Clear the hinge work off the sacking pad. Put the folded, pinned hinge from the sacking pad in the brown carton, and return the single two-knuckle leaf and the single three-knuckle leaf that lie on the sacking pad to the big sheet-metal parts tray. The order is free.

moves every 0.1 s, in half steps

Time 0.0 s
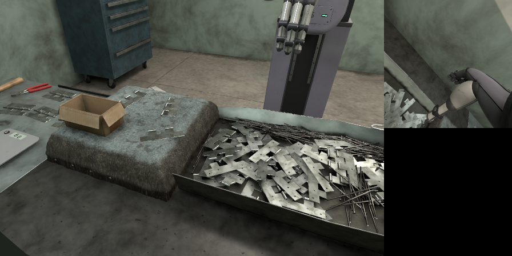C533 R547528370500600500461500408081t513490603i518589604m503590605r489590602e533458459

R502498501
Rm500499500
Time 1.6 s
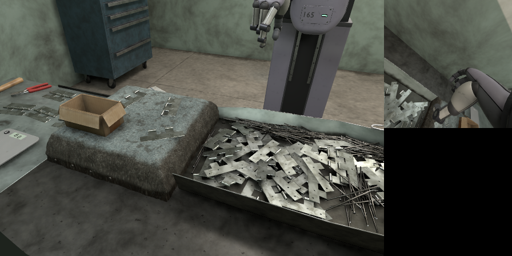C533 R536531381500600500441500419040t512503598i512574597m505536563r491533555e532455465

R415524585502552501500t501508500i501492499m501500497r500501498
R416524584502552501500t500501498i500501500m500500499r500501500
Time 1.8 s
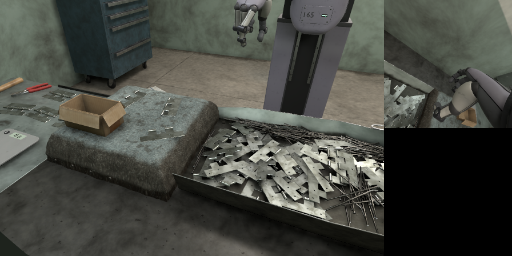C533 R529533387501600500430500428033t513507598i513569596m505536561r491534554e532453469

R416522584502552501500r500500501
R415524585500552500500m500500501
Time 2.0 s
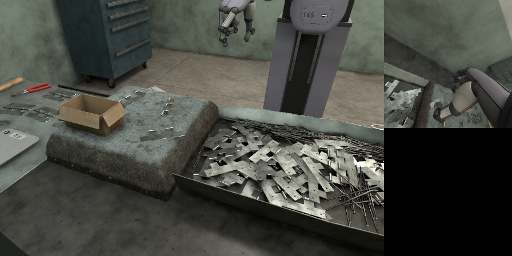C533 R522535394501600500421500439037t512506596i513573597m505536562r492534555e532452472

R415524585499552502500
R415524585501552503500
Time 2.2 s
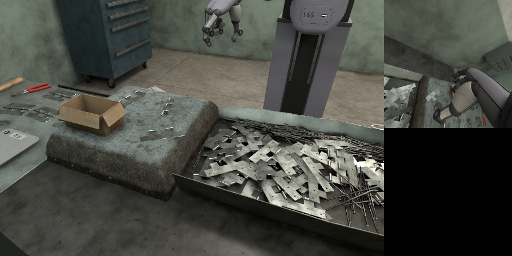C533 R515537401500600499413500451038t512505596i512574597m505536562r492534556e531452475

R416524584502550501500
R416524584502550501500
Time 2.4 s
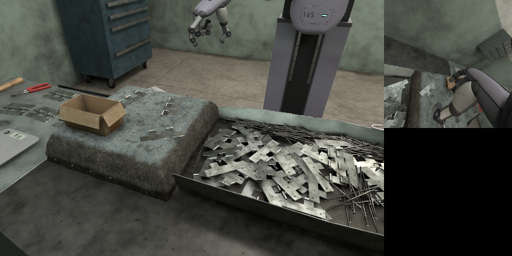C533 R508539407500600500407500463038t512505596i512574596m505536562r492534556e530452478

R415524585502552501500e491500525
R415524585500552500500e491502520
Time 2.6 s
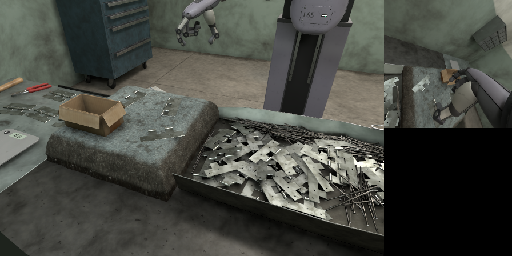C533 R502541414500600500403500476038t512505596i512574596m505536562r492534556e529452480

R416522584502552501500
R417522582502550501500
